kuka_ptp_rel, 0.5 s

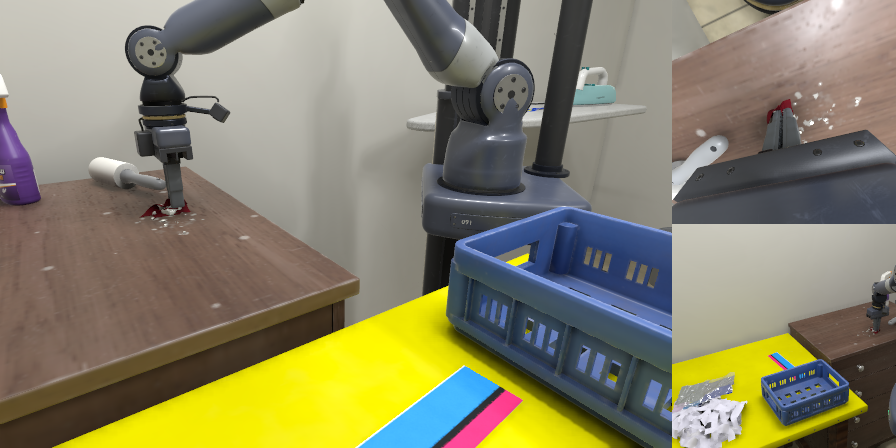R joints 66 54 63 0 63 -19, 291 -513 822, 1 0 -100, 74 67 1, 2. Torso joints 428. Camera 889 -132 1027, -92 -17 -35, -18 98 0

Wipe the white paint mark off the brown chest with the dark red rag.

PTP_REL {A1 -0.07, A2 -1.29, A3 -0.60, A4 -0.01, A5 1.89, A6 0.09}
GRIP(0.2)
